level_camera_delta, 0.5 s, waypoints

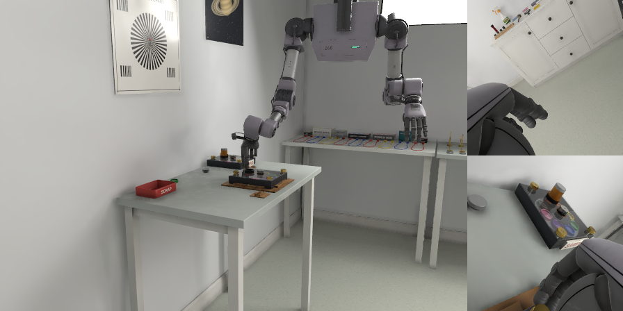R 55 372 1719, 0 100 1, -11 -1 99, 19, tips 16 28 124, 22 62 125, 5 62 126, -12 43 56, -28 40 51. L 701 219 1537, 0 100 0, 31 0 95, 96, tips 15 12 123, 26 -105 124, 5 -107 125, -16 -106 122, -40 -102 103. Base. Camera 434, 0 19 98, 100 0 0

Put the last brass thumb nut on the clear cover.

R501499499501387499506t500497500i500502500m500502500r500499501l500500500 L500500500t500500500m500500500r500500500 B500500500
